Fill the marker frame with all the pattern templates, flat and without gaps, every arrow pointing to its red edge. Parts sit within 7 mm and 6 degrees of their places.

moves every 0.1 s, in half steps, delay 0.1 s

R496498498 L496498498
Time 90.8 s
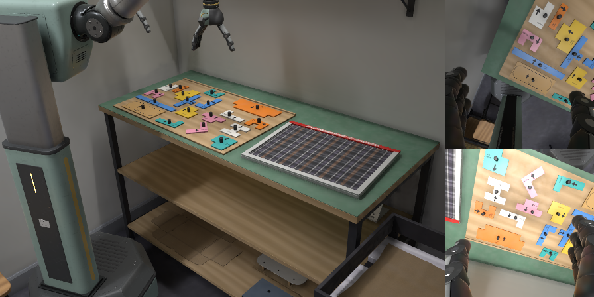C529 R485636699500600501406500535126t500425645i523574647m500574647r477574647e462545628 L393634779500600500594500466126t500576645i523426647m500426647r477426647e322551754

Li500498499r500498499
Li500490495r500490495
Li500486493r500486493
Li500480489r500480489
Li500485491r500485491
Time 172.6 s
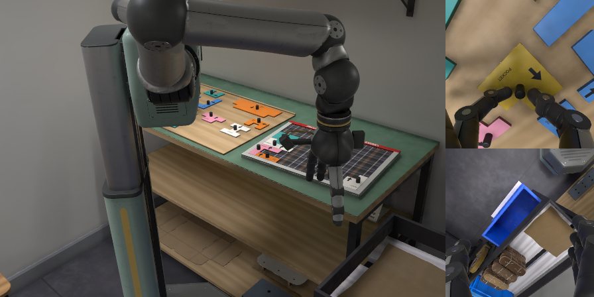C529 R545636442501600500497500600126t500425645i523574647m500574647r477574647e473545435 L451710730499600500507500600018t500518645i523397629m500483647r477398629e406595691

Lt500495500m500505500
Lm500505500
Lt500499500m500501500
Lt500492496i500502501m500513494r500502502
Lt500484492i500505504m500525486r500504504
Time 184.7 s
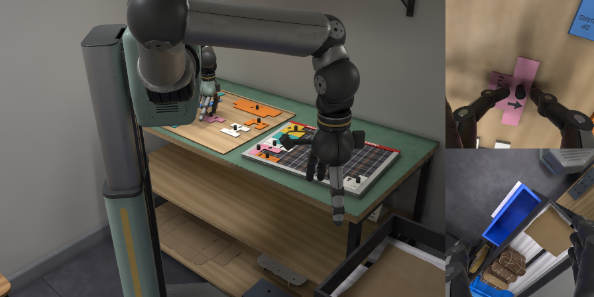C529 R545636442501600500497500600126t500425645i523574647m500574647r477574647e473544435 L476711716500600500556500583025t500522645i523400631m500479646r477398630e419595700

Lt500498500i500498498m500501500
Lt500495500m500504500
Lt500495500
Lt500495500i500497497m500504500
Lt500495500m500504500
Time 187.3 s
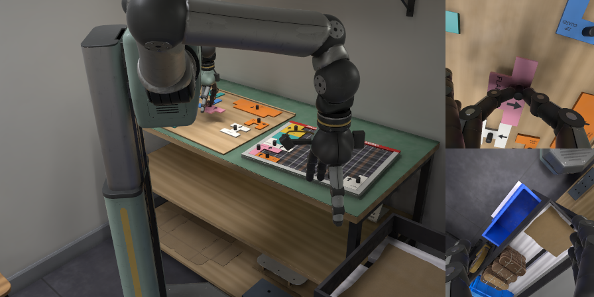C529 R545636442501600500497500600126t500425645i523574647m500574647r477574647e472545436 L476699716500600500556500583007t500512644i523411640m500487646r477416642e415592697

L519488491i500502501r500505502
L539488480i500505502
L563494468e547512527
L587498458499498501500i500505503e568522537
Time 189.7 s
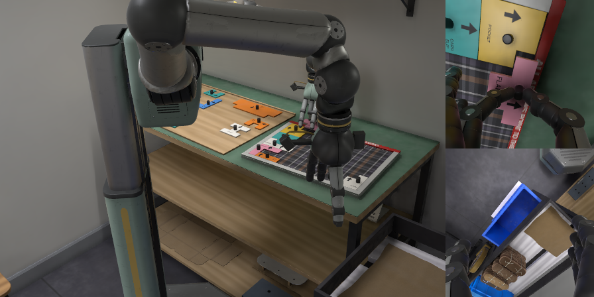C529 R545636442501600500497500600126t500425645i523574647m500574647r477574647e472545435 L577702669498600496550504587007t500512644i523421645m500487646r477422645e514602693

L497524500
L499516501
hold
L497500500
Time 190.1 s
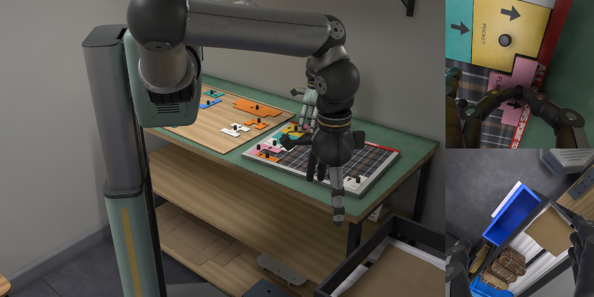C529 R545636442501600500497500600126t500425645i523574647m500574647r477574647e472545435 L578707669498600496550504587007t500512644i523421645m500487646r477422645e515604692

hold
hold
L499500499500498500500t500480490m500534480
L499502499499498501500
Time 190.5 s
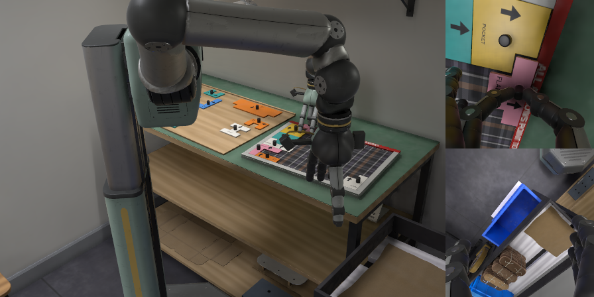C529 R545636442501600500497500600126t500425645i523574647m500574647r477574647e472545435 L577707669499600496550504587007t500512644i523421645m500487646r477422645e515604692

L499504499
L497506500
L497506500
L497506500
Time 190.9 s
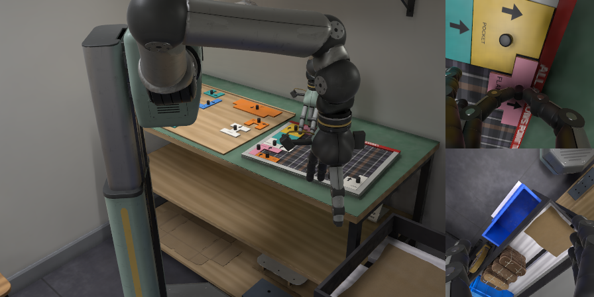C529 R545636442501600500497500600126t500425645i523574647m500574647r477574647e472545435 L577708669498600495549505587007t500512644i523421645m500487646r477422645e515604691

L497504503
hold
L497502503
hold
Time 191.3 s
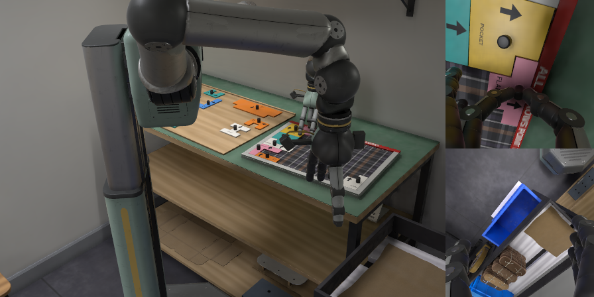C529 R545636442501600500497500600126t500425645i523574647m500574647r477574647e472545435 L577709669498600495549505587007t500512644i523421645m500487646r477422645e515605691

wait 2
L497500500t500489496m500518492
Lt500499500m500501500
Lt500501500m500499500
hold
Lt500501499m500500499
hold
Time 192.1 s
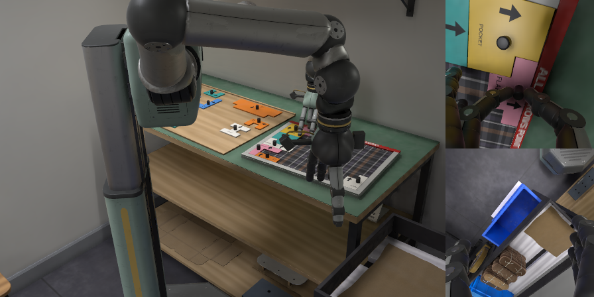C529 R545636442501600500497500600126t500425645i523574647m500574647r477574647e472545435 L577710669498600495549505587012t500514645i523421645m500485647r477422645e515605691

L500498500t500505500i500498499m500496500r500498499
Lt500509500i500488493m500493500r500488494
Li500483489r500483491
L497498500t500505500i500483489m500497500r500484490
Li500488491r500488491
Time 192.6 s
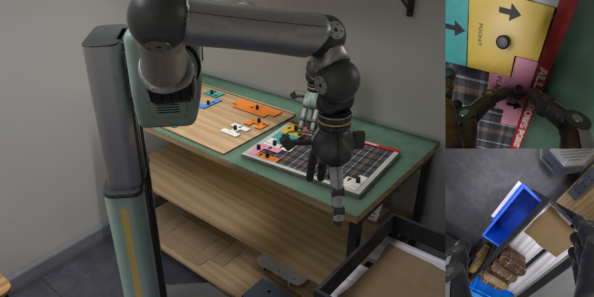C529 R545636442501600500497500600126t500425645i523574647m500574647r477574647e472545435 L577710669498600495549505587023t500520645i523412640m500479646r477412640e515605691

Li500492494m500501500r500495496
L499484501
L499458501i500496496
L494450506500502500500i500497497r500496497
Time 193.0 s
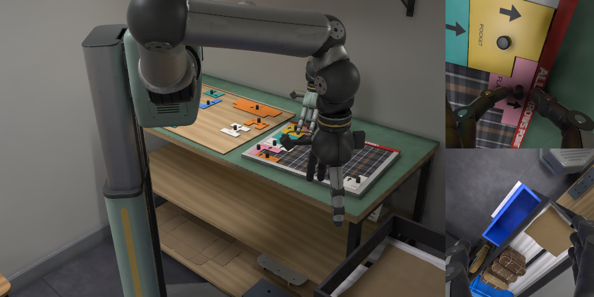C529 R545636442501600500497500600126t500425645i523574647m500574647r477574647e472545435 L577708669498600496549505587026t500522645i523400632m500479646r477403634e515605692

L484466518500504500500i500497497r500496496
L474484539500508500500r500496496
L459494564503514500500r500497497
L448498585503520500500
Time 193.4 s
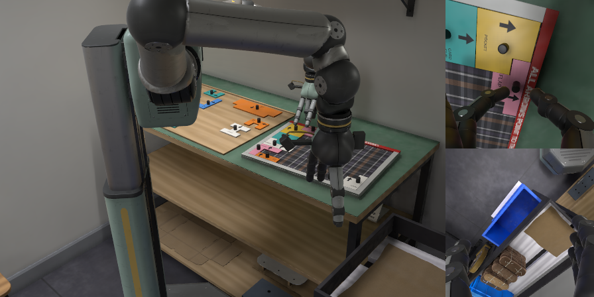C529 R545636442501600500497500600126t500425645i523574647m500574647r477574647e472545435 L574701673498600496552505585025t500522645i523400632m500479646r477399631e510601695

L438500600501522499500i500496496
L431500607501524499500
L430498609501524499500
L431498610501524499500
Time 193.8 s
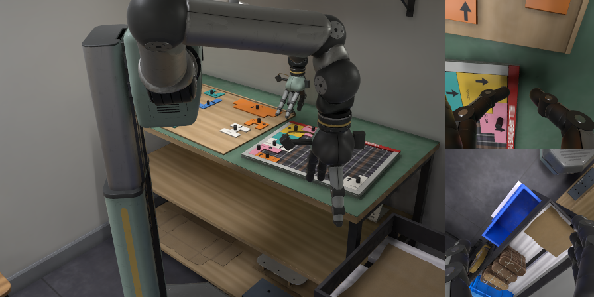C529 R545636442501600500497500600126t500425645i523574647m500574647r477574647e472545435 L561701695498600498566503575025t500522645i523400631m500479646r477398629e496600704

L431500610503526500500
L431500610503526500500
L432498612503524500500
L431498610501524499500
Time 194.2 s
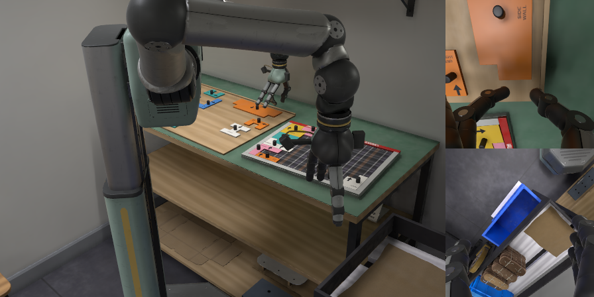C529 R545636442501600500497500600126t500425645i523574647m500574647r477574647e472545435 L546701719498600499579502561025t500522645i523400631m500479646r477398629e482599708

L429498612503526497500
L434498605503524497500
L444498589503520500500
L457498568503516500500
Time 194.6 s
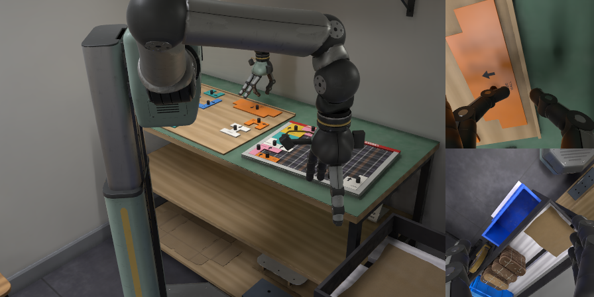C529 R545636442501600500497500600126t500425645i523574647m500574647r477574647e472545435 L531701743500600499589501546025t500522645i523400631m500479646r477398629e473599710

L471498545501512499500
L482498525
hold
hold
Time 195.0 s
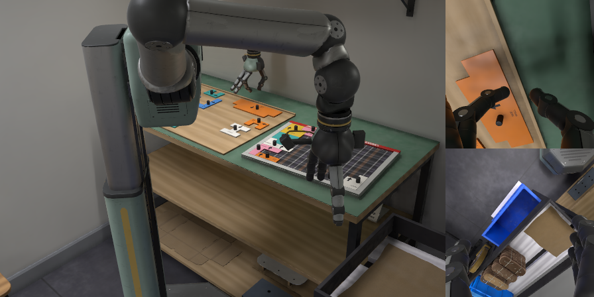C529 R545636442501600500497500600126t500425645i523574647m500574647r477574647e472545435 L525701754500600500592500538025t500522645i523400631m500479646r477398629e473600710

hold
hold
hold
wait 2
B497503505
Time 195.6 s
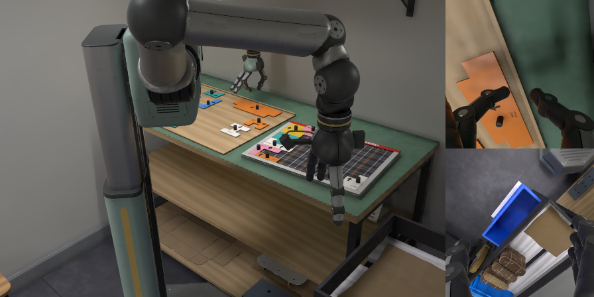C529 R545636442501600500497500600126t500425645i523574647m500574647r477574647e472545435 L525701754500600500592500538025t500522645i523400631m500479646r477398629e473600710

B489512519
B478522536
B470529547
B469530548
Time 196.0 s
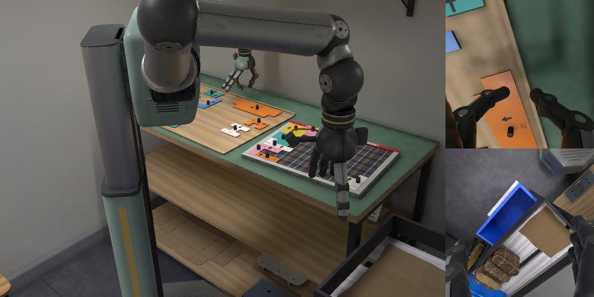C529 R549637451500600501492499600126t500425645i523574647m500574647r477574647e474545442 L510700762499600501590500543025t500522645i523400631m500479646r477398629e459600716

B475525540
B487514522
hold
L519488482503502503500
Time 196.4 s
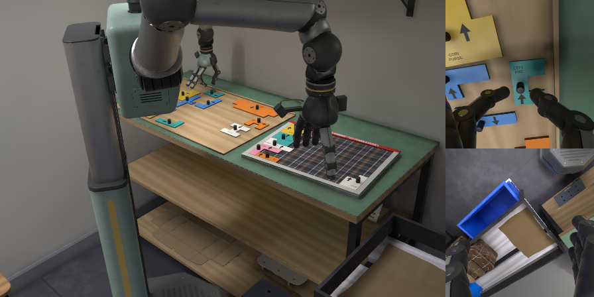C529 R546634477501600499480501598126t500425645i523574647m500574647r477574647e478545456 L472702781501600499584500554025t500522645i523400631m500479646r477398629e431600727

hold
hold
hold
hold
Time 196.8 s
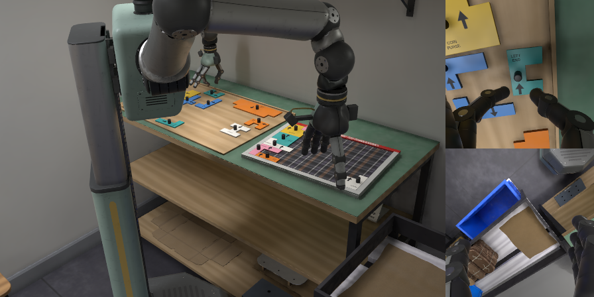C529 R550637473500600501480499598126t500425645i523574647m500574647r477574647e478545455 L476700777499600501585500553025t500522645i523400631m500479646r477398629e432600726

hold
hold
hold
L500500497
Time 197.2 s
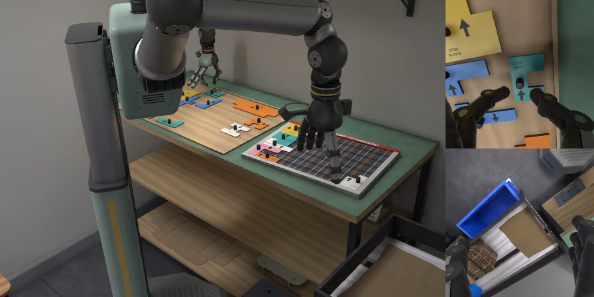C529 R548635475501600500480500598126t500425645i523574647m500574647r477574647e478545456 L475701779500600500585500553025t500522645i523400631m500479646r477398629e432600726

L500514494
L500530492
L502536493
L500532494
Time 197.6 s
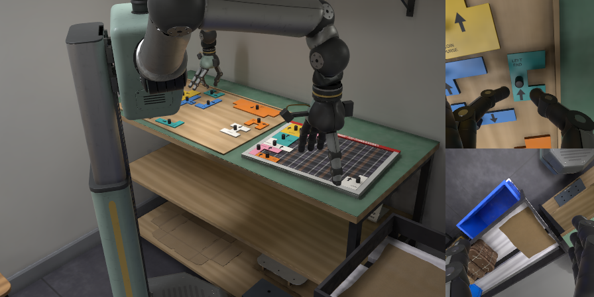C529 R548636475501600500480500598126t500425645i523574647m500574647r477574647e477545456 L476704778500600501585500553025t500522645i523400631m500479646r477398629e433601726

L500520497
L500510497
L497504497
L499500499
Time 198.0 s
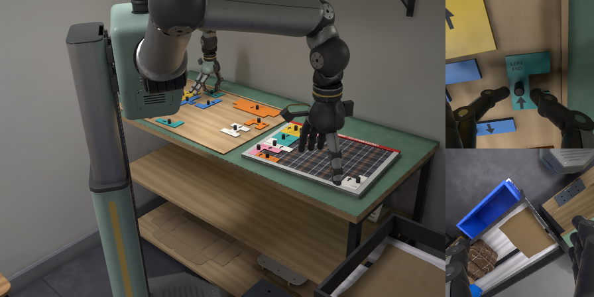C529 R549636475500600500480500598126t500425645i523574647m500574647r477574647e478545456 L476710777499600501585500553025t500522645i523400631m500479646r477398629e435602726

L499498499
Lt500499500i500498498m500501500
Lt500496500m500504500
hold
Lt500496500i500497497m500504500
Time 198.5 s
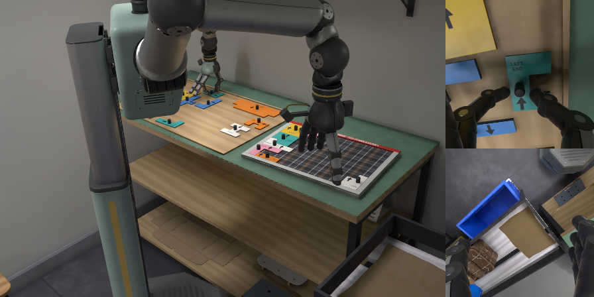C529 R549636475501600500480500598126t500425645i523574647m500574647r477574647e478545456 L476710777500600501585500553024t500521645i523400632m500480646r477398629e435602726

Lt500496500m500504500
Lt500496500m500504500
Lt500496500m500504500
Lt500496500m500504500
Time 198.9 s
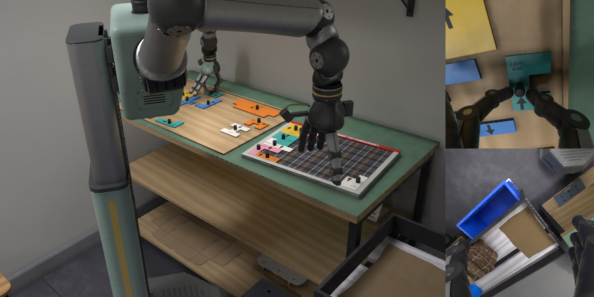C529 R549636475501600500480500598126t500425645i523574647m500574647r477574647e478545456 L476710777500600501585500553014t500517644i523401632m500485646r477398629e435602726

Lt500496500m500504500
Lt500497499i500497497m500505498
Lt500492497i500500499m500514494r500504504
Lt500488494i500503503m500520490r500506505
L499496499t500487494i500505504m500519491
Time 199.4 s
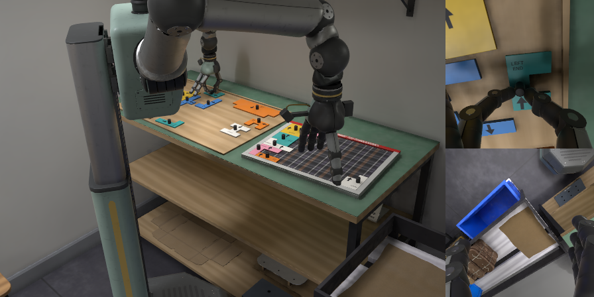C529 R549636475501600500480500598126t500425645i523574647m500574647r477574647e478545456 L476710777500600501585500553007t500514645i523402633m500489646r477398629e435602726

L499490499t500492497i500505504m500510496r500506505
L499482499t500504502i500493494m500493504r500495495
L499468499t500500502m500497504r500494495
L499458499t500499502m500499503
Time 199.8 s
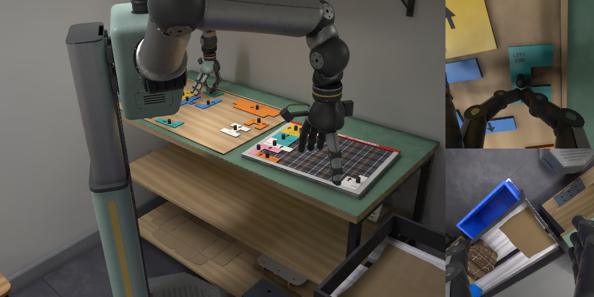C529 R549636475501600500480500598126t500425645i523574647m500574647r477574647e478545456 L476709777500600501585500553000t500510643i523406636m500496644r477403634e434602726

L499456499m500502501
L499460499t500496500m500503500
L499476499t500496498m500506497
Lt500488494i500501501m500519490r500504504
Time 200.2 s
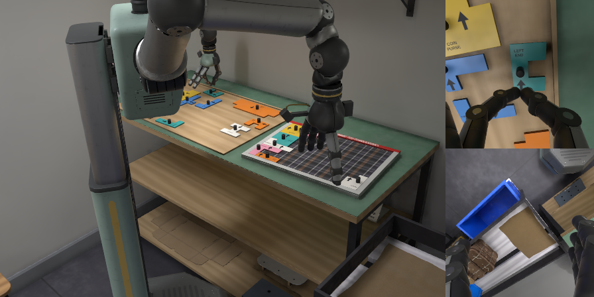C529 R549636475501600500480500598126t500425645i523574647m500574647r477574647e478545456 L476700777500600501585500553000t500509645i523399631m500494647r477397629e431599726

Lt500484492i500506504m500525486r500506505
L499498499t500489495i500508507m500518491
Lt500495497i500505504m500510494r500502502
L499496499t500506499i500497498m500495499r500497498
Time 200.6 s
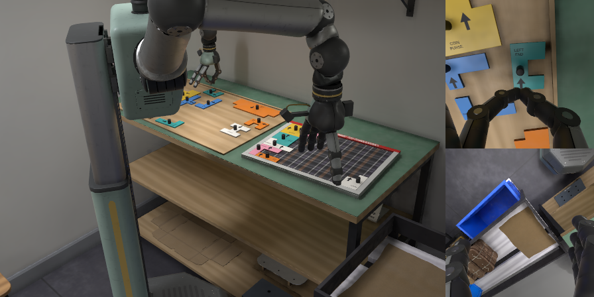C529 R549636475501600500480500598126t500425645i523574647m500574647r477574647e478545456 L476699777500600500585500553000t500508644i523404635m500496646r477402633e431599726

Lt500515501i500492494m500484501r500495496
L499496499t500515501m500483502r500496496
L499496499
L499496499t500506500i500497497m500494500r500498498
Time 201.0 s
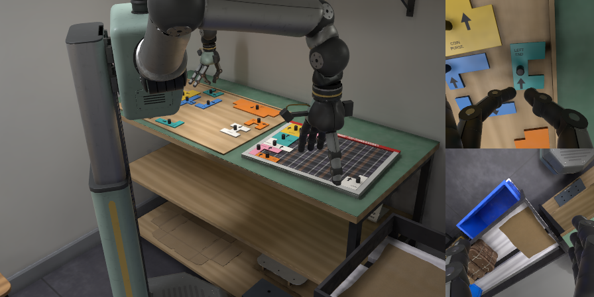C529 R549636475501600500480500598126t500425645i523574647m500574647r477574647e478545456 L476699777500600500585500553016t500518645i523400632m500484646r477399631e431599726

Lt500502500i500497497
Li500497497r500497498
Li500496496r500496496
Lr500497497
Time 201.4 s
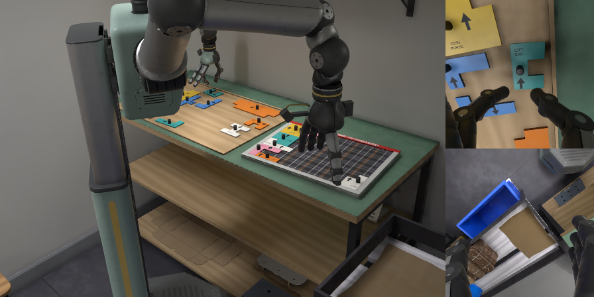C529 R549636475501600500480500598126t500425645i523574647m500574647r477574647e478545456 L476698777500600500585500553027t500523645i523400632m500479647r477400631e431599726

L497500500t500499500i500497497m500501500r500499499
L491516508499504499500
L485534517499508499500
L488526514i500497498
